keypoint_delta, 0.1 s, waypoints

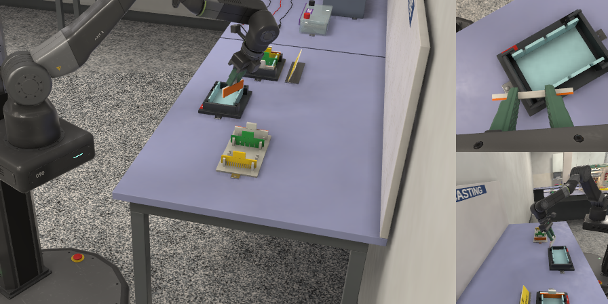R 51 821 1801, -36 89 28, 62 1 78, 31. Base. Camera 945, 2 52 85, 100 -4 0

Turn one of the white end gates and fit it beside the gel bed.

R473500561566500572542500504 B500501499
